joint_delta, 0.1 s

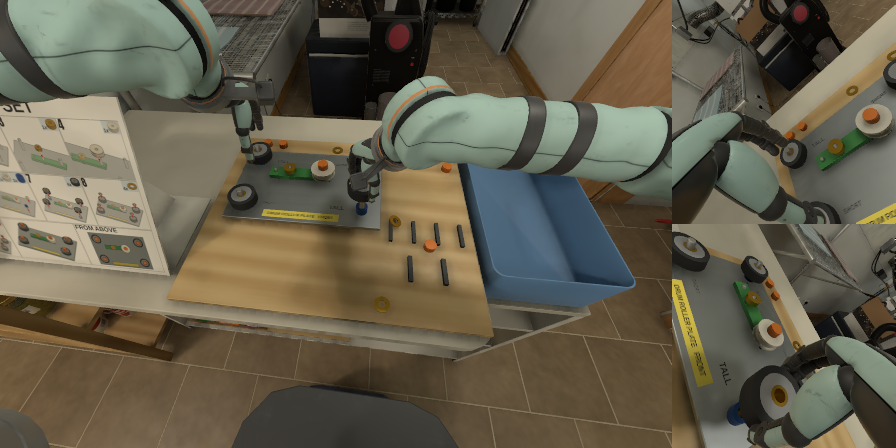R joints 97 45 -70 110 85 -84 86, 521 12 104, 0 1 -100, 87 50 0, 51, tips 13 6 104, 18 70 105, 3 70 105. L joints 109 77 -77 121 102 -98 111, 529 198 183, 0 0 -100, -99 -17 0, 69, tips 13 2 105, 18 -80 106, 3 -80 106. Torso joints 163. Base. Head 7 42. Camera 196 11 444, 56 9 -82, 12 -99 -3

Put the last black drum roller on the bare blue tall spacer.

R495501500500497504498485t501511499i499492499m500497500 L500500500500500500500499t500499500i500500500m500501500 B500500500
